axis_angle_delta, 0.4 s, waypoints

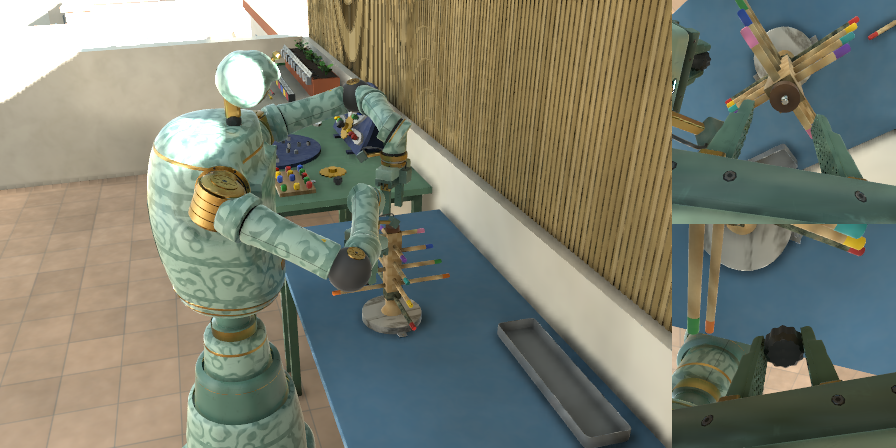R 368 -46 208, -1 -3 -100, 72 -69 1, 34. L 439 78 348, -1 0 -100, 49 87 0, 58. Base. Camera 376 -1483 1058, -5 90 -44, 100 4 -3

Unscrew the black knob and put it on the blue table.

right position: -0.8 -1.2 -7.6; rotation: 0.00 -0.03 -1.00 26.5; gripper: 2.4
left position: 0.1 0.0 -0.1; rotation: -0.82 -0.57 0.08 0.2
base: 0.0 0.0 0.0
